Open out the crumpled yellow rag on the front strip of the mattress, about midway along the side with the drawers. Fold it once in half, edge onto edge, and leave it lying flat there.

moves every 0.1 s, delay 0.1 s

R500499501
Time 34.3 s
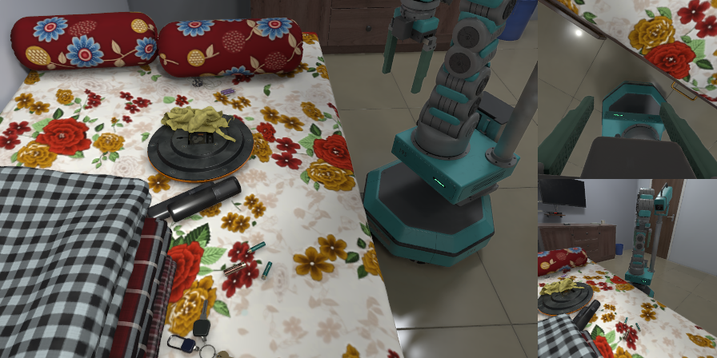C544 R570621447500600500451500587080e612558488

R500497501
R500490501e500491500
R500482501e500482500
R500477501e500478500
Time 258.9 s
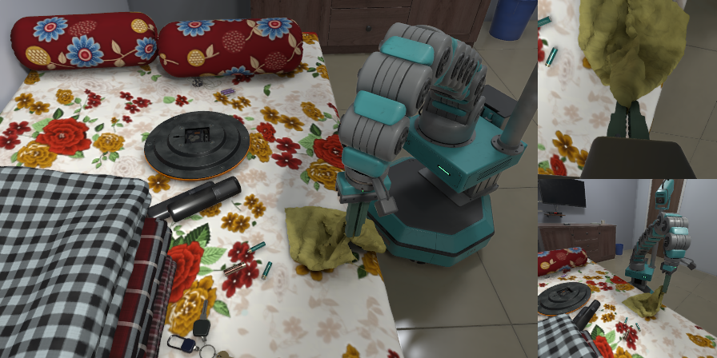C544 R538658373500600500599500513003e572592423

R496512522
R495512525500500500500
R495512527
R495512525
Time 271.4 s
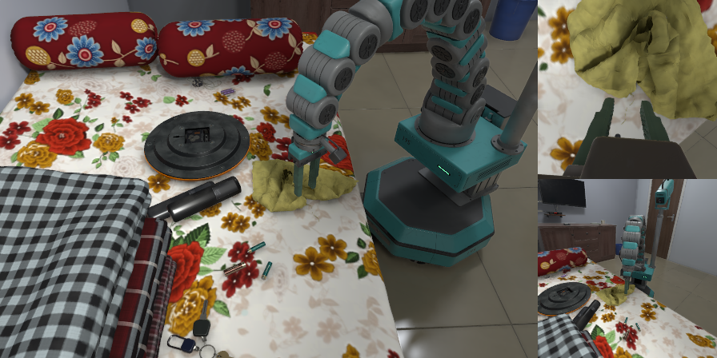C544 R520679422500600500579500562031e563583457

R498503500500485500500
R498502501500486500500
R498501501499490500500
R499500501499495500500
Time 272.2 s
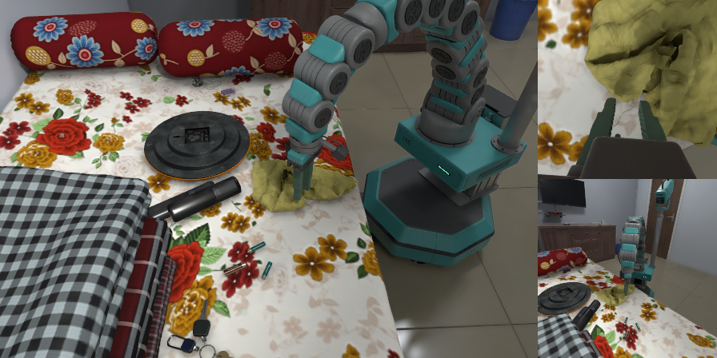C544 R518681422500600500558500582028e561584457

R500504500500500500497
R500510500500500500496
R501516499
R501519498
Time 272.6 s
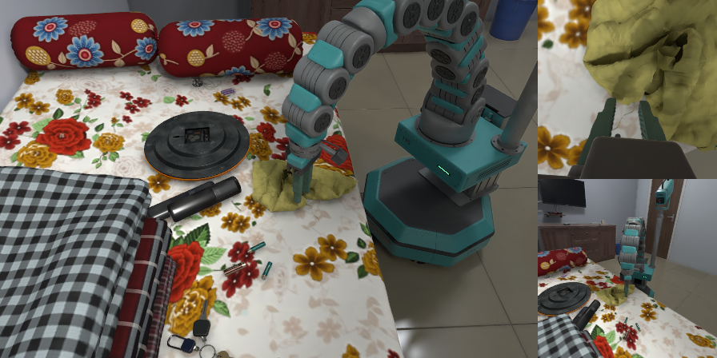C544 R518685421500600500558500581024e560586456

R500517498
R500512499
R500505500499500500497
hold
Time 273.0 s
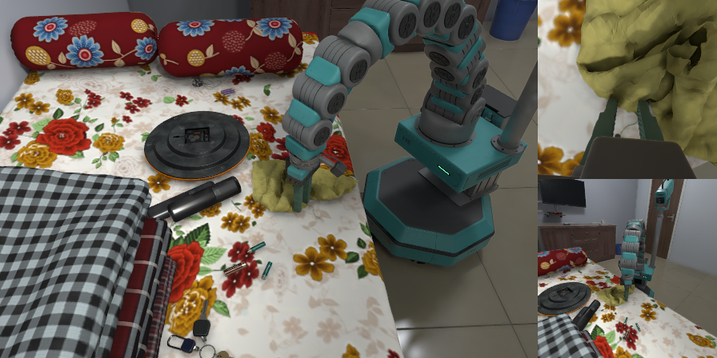C544 R519692420500600500558500581021e559590454

hold
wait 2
R500500501
R500501501500500500503
R500502501500500500495
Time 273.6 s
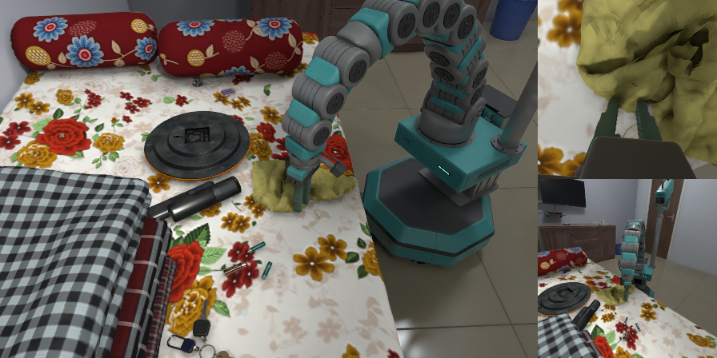C544 R519692420500600500558500581021e559590454

hold
R501502501500500500490
R501502501500500500490
R501502501500500500503
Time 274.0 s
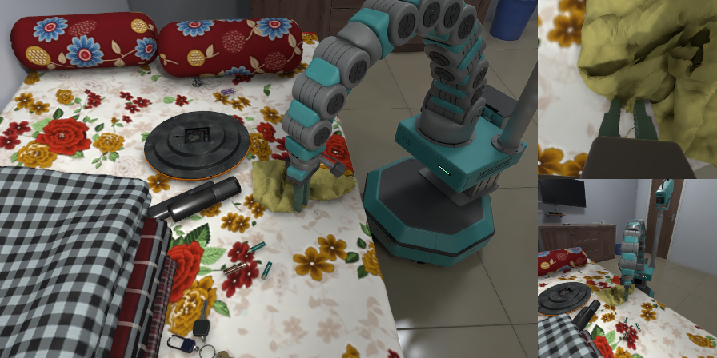C544 R518692420500600500558500581014e559590454

R501501501
hold
hold
R501501501500500500493
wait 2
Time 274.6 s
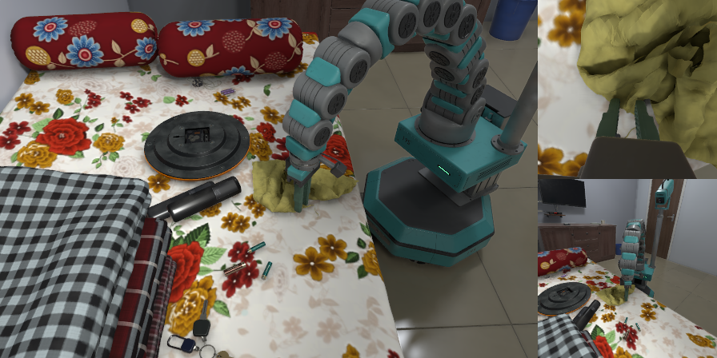C544 R518692420499600500558501581018e559590454

hold
hold
R501502501500500499503
R501501501500500499497
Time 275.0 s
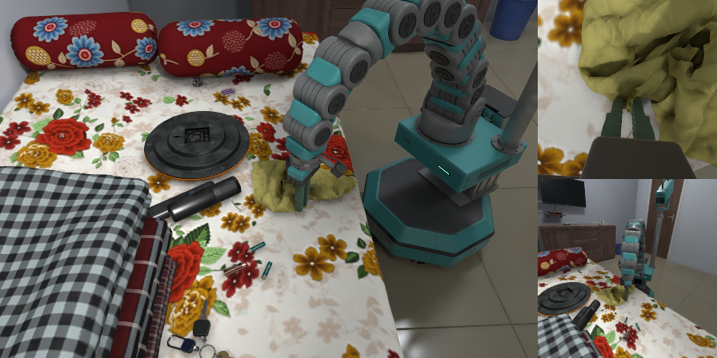C544 R518692420499600499558501581011e559590454

hold
R501502501501500500493
R501501501501500500493
hold
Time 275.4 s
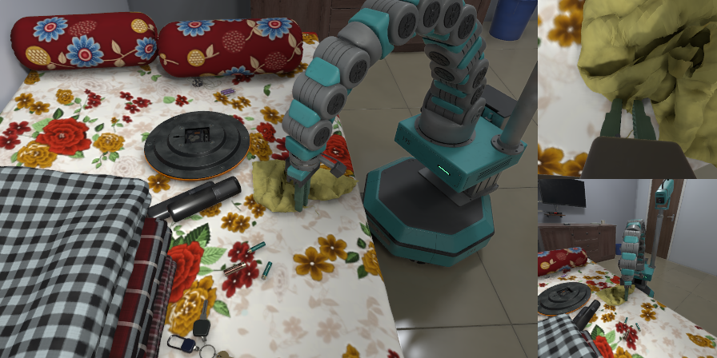C544 R518692420500600500558500581008e559590454

R500501502500500499505
hold
hold
R501501501500500500497
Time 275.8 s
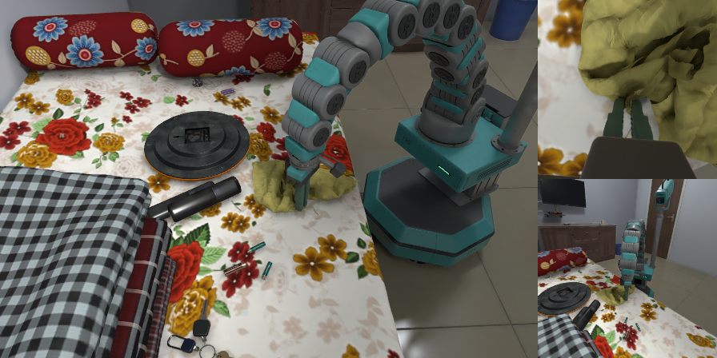C544 R518692420500600500558500581009e558590454

hold
hold
R501502501500500500504
hold
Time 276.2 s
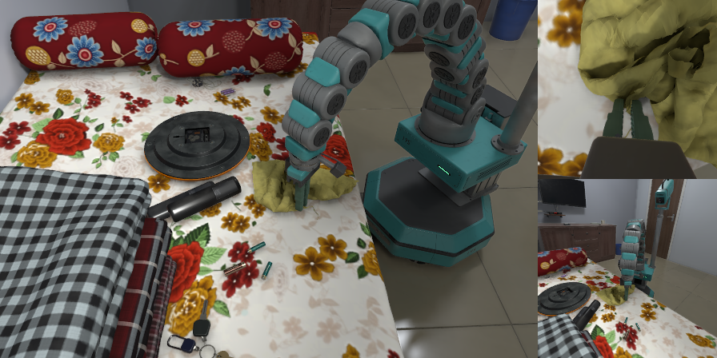C544 R519692420500600500558500581009e559590454

R501501501500500500505
R501501501500500500495
hold
R500502501
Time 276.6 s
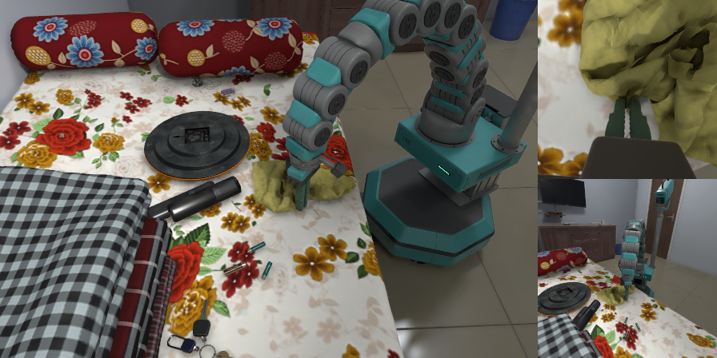C544 R519692420499600500558500581006e559590454

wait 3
R501501501
hold
hold
R501502502
hold
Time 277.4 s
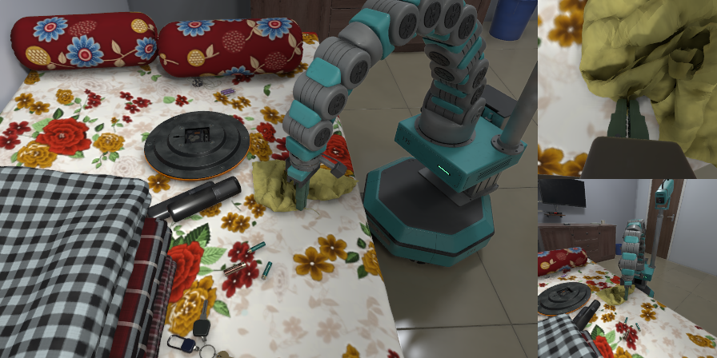C544 R518692420499600500558500581002e559590454

hold
R500496500500502500500
R499492498500505499500
R497484495500509499500
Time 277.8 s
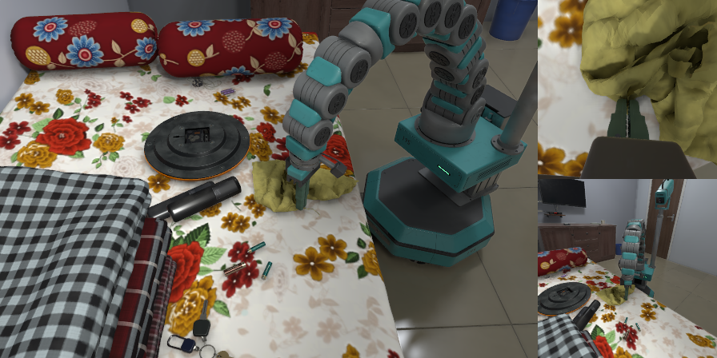C544 R518691420499600500560500580002e559590454

R494476492500513500500
R493469490500516500500
R494468489500517499500
R493470487500517500500
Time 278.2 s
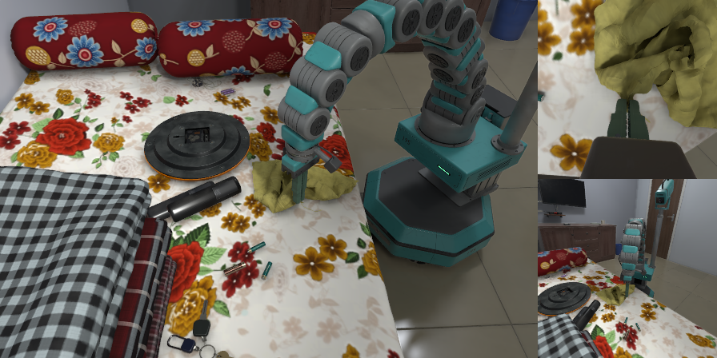C544 R516680416500600500575500566002e559587452

R494475486500517500500
R495481482500518500500
R494488478499518500500
R495497476499518500500
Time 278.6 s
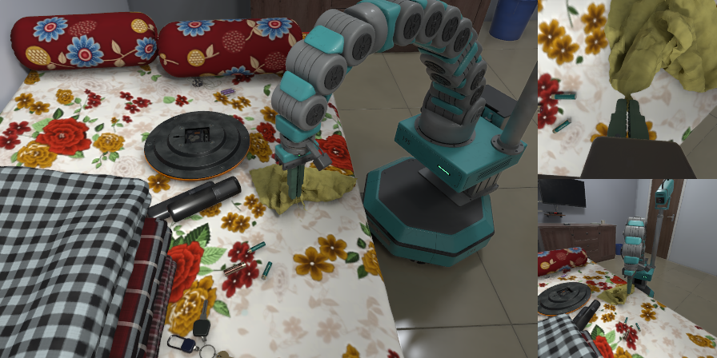C544 R513670409500600500590499544002e559586448

R494503473498518501500
R496508471499517501500
R497509471499517502500
R498514473498515501500
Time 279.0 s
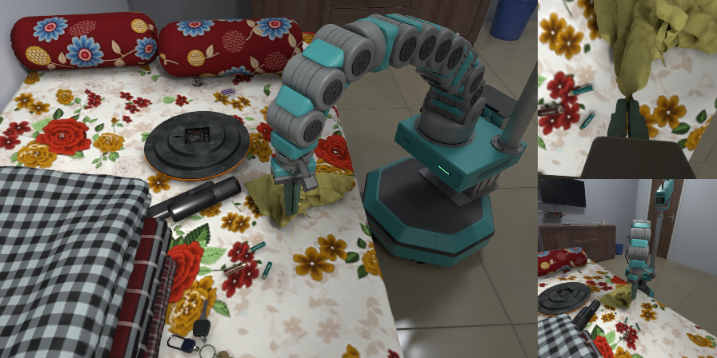C544 R511672396500600499598500519002e556593439

R498514475498512501500
R500520476499509501500
R501524476499507501500
R501523477498506501500
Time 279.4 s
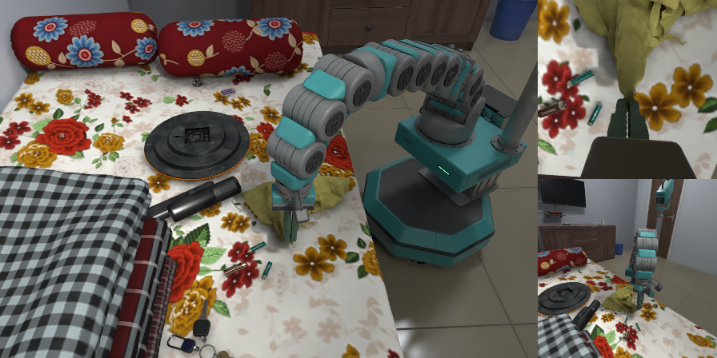C544 R510681385498600498600502501002e555603430

R502524479498506501500
R502520484499505501500
R501512490499503501500
R501504496
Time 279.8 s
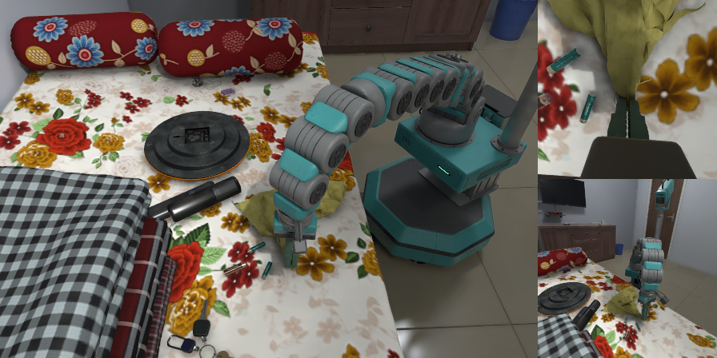C544 R511690376497600497600503493002e554612423

hold
R501499501
hold
R500498501
R501493504
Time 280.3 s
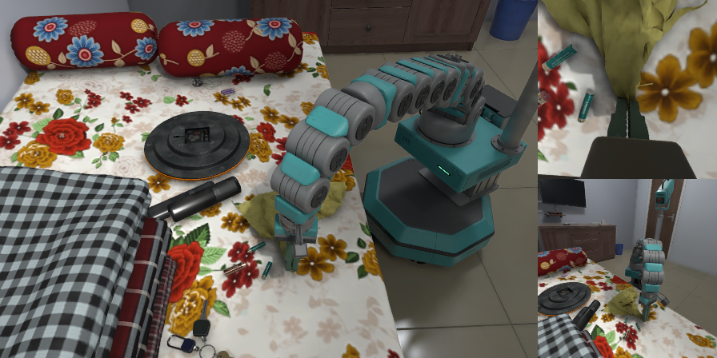C544 R511691376497600496600503493002e555613423

R502487508
R504475514500499500500
R506465519500498500500
R507459523500498500500
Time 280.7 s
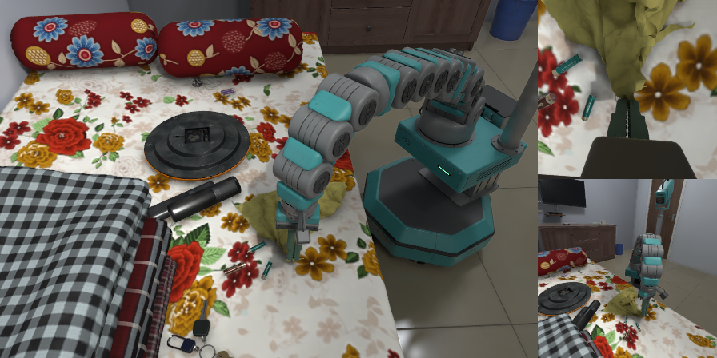C544 R512683380496600496600503494002e556607426

R507458524500498500500
R507458525501498499500
R507458526501498500500
R508458526500498500500
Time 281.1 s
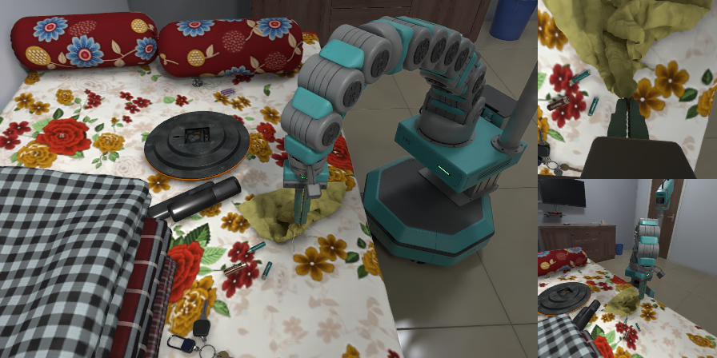C544 R515665390496600496600503498002e560592435

R509459527500497500500
R510460529
R511463530501498500500
R511464530500498500500
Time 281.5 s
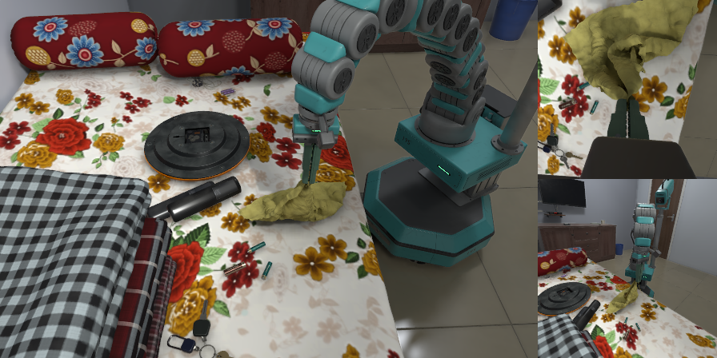C544 R520648402496600495600504501002e566579446

R510468527500498500500
R507476520
R504484513501499500500
R502493507
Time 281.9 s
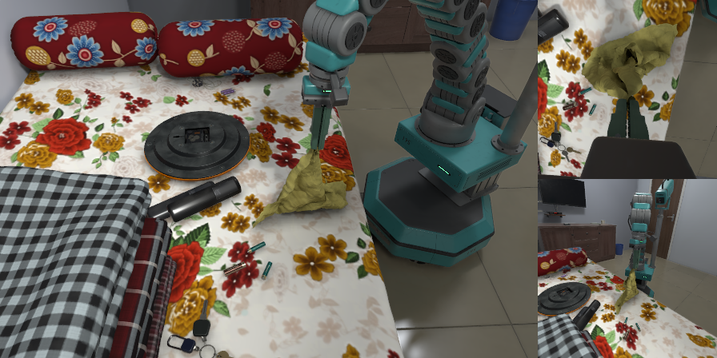C544 R524636412495600495600505504002e572569455

hold
hold
hold
hold
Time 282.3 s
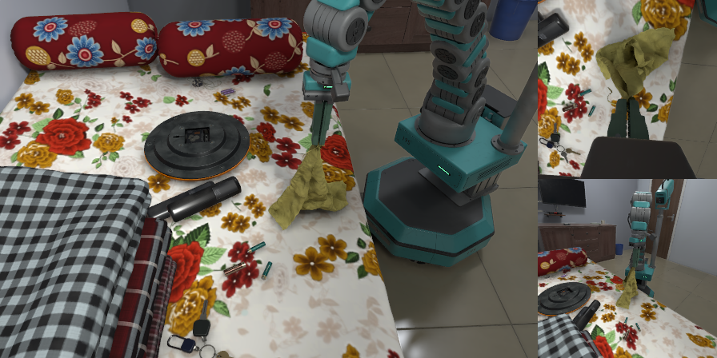C544 R524635413496600496600505504002e572568456

hold
hold
hold
hold
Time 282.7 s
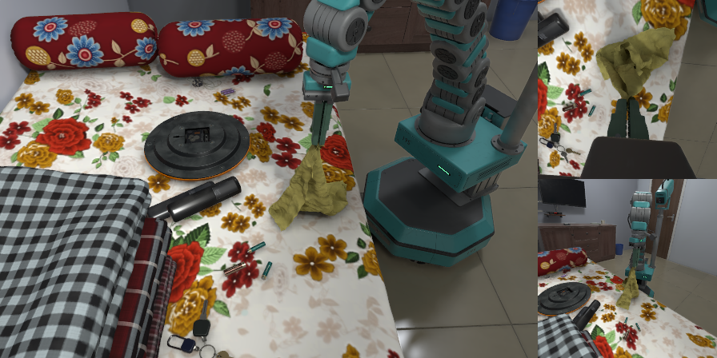C544 R524635413496600496600505504002e572568456

hold
hold
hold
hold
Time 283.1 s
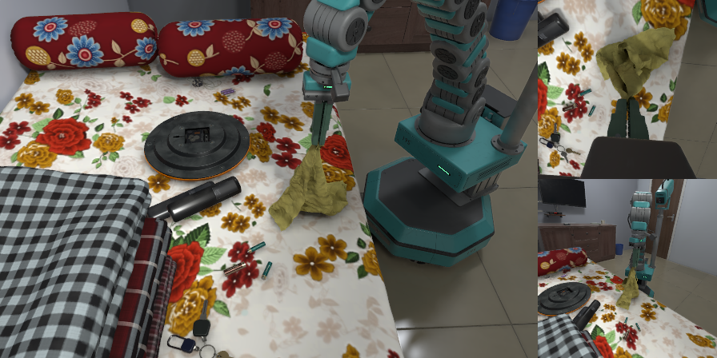C544 R524635413495600496600505504002e572568456

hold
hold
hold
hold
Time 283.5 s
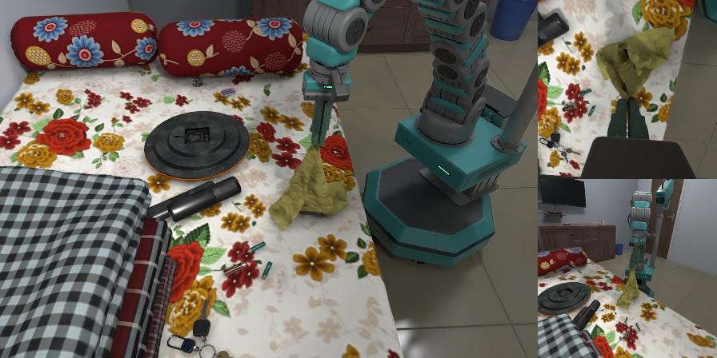C544 R524635413495600496600505504002e572568456

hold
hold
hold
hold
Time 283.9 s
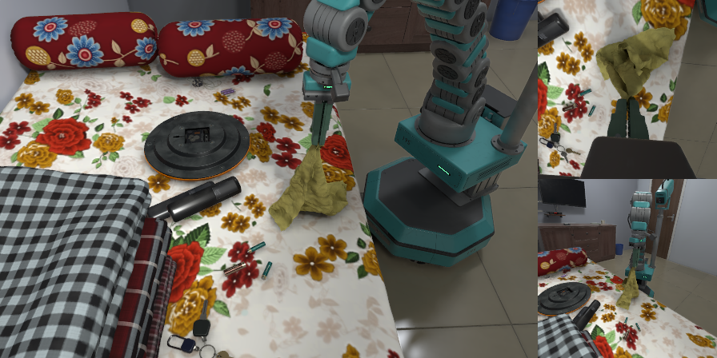C544 R524635413495600496600505504002e572568456

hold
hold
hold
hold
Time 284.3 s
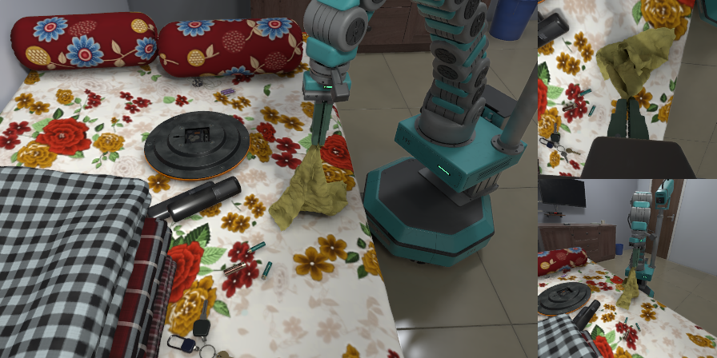C544 R524635413495600496600505504002e572568456

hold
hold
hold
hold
